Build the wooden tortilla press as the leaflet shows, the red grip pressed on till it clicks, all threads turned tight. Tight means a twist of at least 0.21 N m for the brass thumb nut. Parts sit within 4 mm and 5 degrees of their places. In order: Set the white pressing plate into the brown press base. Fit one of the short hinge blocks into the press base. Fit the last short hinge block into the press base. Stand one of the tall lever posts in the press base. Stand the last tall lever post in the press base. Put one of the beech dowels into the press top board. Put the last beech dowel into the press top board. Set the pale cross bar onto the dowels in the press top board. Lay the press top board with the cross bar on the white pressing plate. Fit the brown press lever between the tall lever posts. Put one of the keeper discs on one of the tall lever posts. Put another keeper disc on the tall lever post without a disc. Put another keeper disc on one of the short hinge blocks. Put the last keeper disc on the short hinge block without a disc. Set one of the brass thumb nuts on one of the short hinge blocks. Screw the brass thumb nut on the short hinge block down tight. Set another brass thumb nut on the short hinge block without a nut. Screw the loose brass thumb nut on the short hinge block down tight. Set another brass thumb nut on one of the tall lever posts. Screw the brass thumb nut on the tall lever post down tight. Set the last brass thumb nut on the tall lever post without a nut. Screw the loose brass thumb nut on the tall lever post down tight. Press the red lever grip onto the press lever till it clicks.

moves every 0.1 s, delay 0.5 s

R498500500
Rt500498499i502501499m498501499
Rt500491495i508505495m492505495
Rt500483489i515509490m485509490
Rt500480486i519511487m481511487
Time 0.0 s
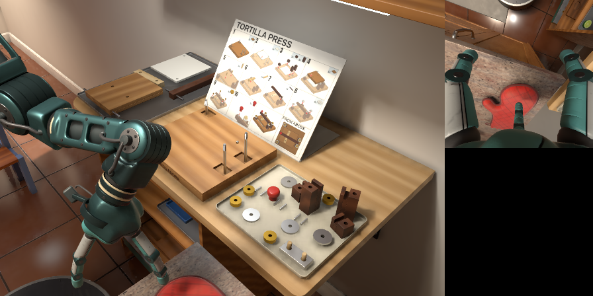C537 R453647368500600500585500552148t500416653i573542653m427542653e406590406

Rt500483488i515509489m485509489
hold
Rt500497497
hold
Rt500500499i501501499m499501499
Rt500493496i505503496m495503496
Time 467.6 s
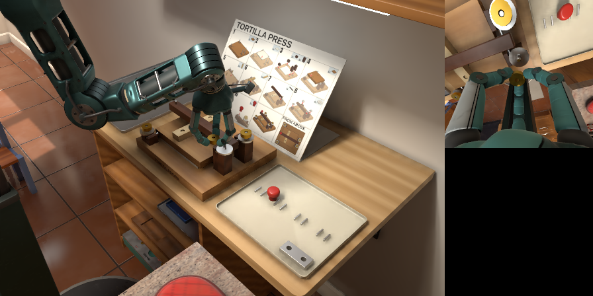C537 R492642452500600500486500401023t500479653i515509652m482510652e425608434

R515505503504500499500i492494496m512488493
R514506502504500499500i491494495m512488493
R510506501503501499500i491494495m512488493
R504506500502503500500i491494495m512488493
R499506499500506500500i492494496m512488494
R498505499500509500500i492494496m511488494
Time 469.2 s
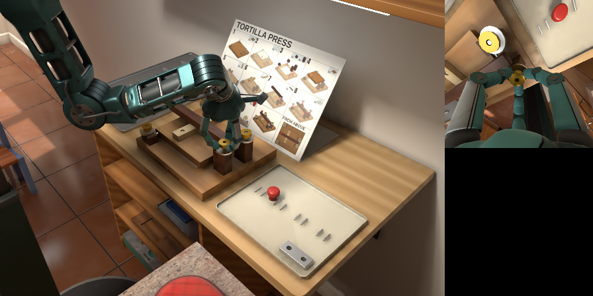C537 R499647453502600505460505409023t500479653i515509652m482510653e424609434

Ri492494496m511488493
Ri492494496m511488494
Ri492494496m511488494
Rt500508497i495496497m507493496
Rt500501500i499499500m501499500
Rt500499500i501500500m499500500
Rt500498500i501501500m499501500
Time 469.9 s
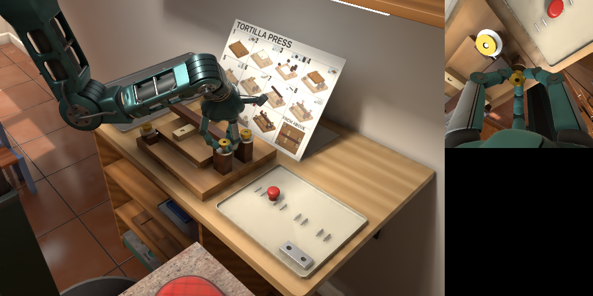C537 R499647453503600504453505412025t500478653i516509652m482511653e422609435

Rt500498500i502501500m499501500
Rt500498500i502501500
Rm499501500
Rt500500499
hold
Ri502501500
R499497498
R499490498
R495486499500501501500
R488489500498501502500
R483495500497500502500
R483498500497500502500
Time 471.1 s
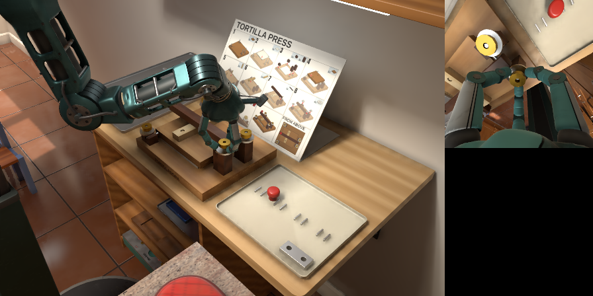C537 R499647454503600504453505412030t500476652i519511653m479512653e422609435

R487500499
R493501499499500501500
hold
hold
hold
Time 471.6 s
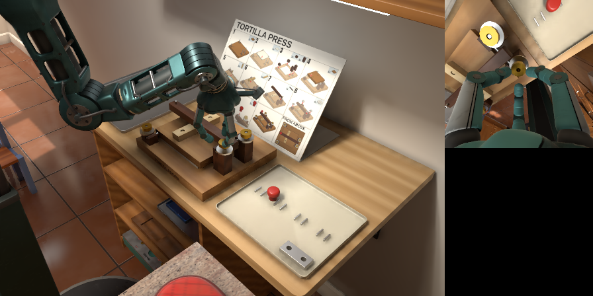C537 R495642454501600502453502412031t500476652i520512653m479512653e421609435

Rt500510502i492496501m508496501
hold
Rt500512500i492496501m508496501
Rt500509499i491495499m509495499
Rm507496498
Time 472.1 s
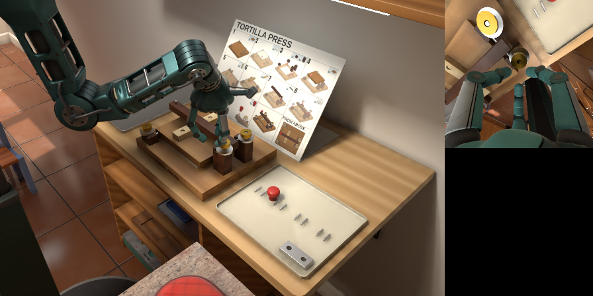C537 R492642454500600500452500412031t500476652i520512653m479512653e419610436

Rt500503499
hold
hold
hold
R498503503
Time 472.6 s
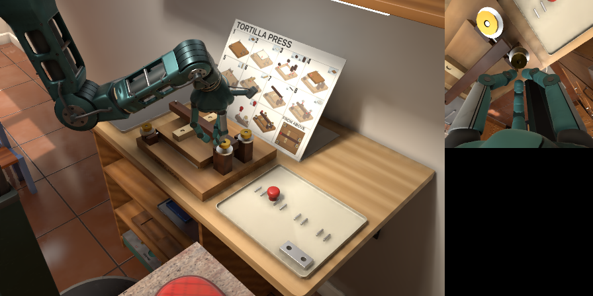C537 R492642454500600500453500412009t500489653i512507654m488507654e419610436

R498505508
R502507513
R508507515
R514504510
R518503503
R519502497
R517502492
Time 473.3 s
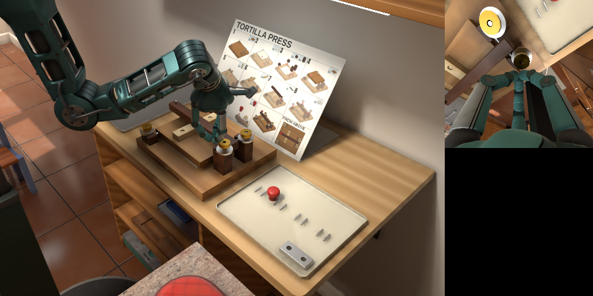C537 R492643456500600500453500412002t500491653i508505653m492505653e419610436

R515501489
R513500487
R510501485
R507501481
R501500477
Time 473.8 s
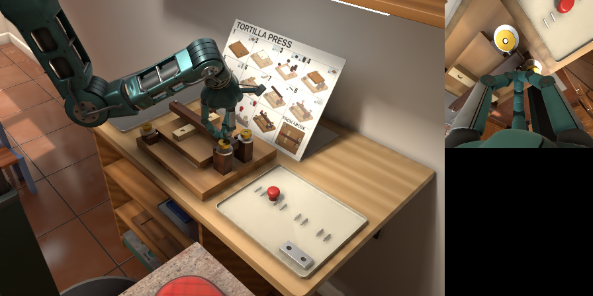C537 R498645461500600500453500412000t500490653i505503652m491505653e425609437

R494501479i498499499m498501501
R489502482i498499499
R485502487
R483501491m499501501
R483501493
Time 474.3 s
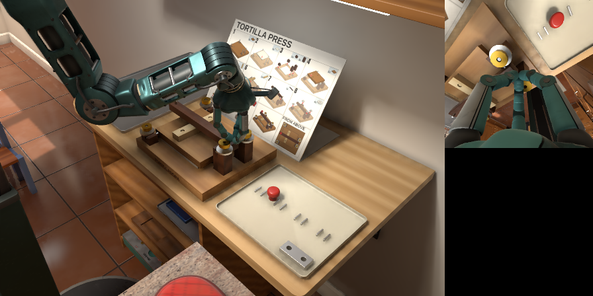C537 R505645457500600500452500412000t500491653i508505653m494503651e430607436

R482501495
R479502499t500503499
R477502506t500503499
R481502513
R489502516t500499501
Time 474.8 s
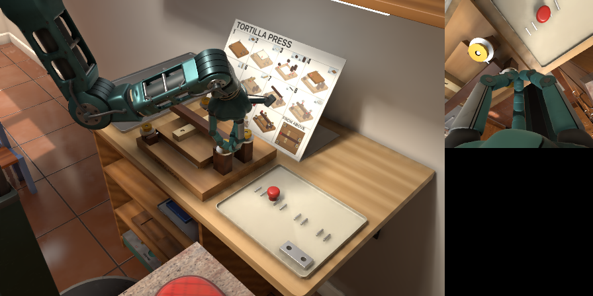C537 R501645449501600500452500412001t500490653i508505653m494504652e426608434

R496503515t500498501
R500503514t500496501
R502502513t500497501
R505501513
R509501514t500501500
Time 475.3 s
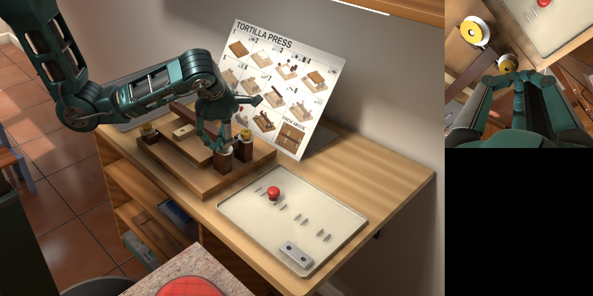C537 R494645450500600500452500412000t500494652i508505653m492504653e420610435

R515500510
R518501504t500502499
R517502497
R515502492
R513501489
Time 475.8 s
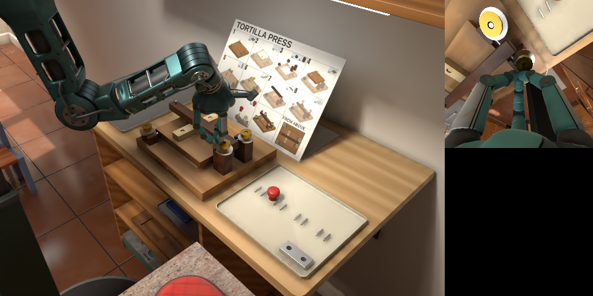C537 R492645457499600500452499412001t500490653i506504652m492504653e419610436

R512500488
R510501486
R507501481m501500500
R501501477
R494501478
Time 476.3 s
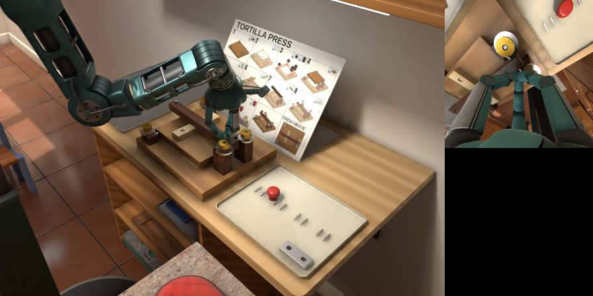C537 R500645460500600500453500412000t500490653i505503651m492505653e426608437

R488502482m498501501
R485502487
R483501491m499501501
R483501493
R482502495
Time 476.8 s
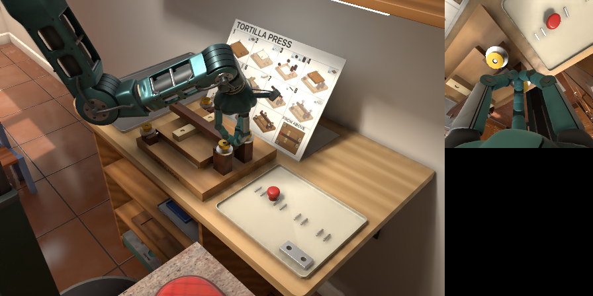C537 R505645455500600500452500412000t500490653i508505653m495503652e430607436

R479503499t500503499
R478502507
R482502513
R489502515t500499501
R496503515t500498501
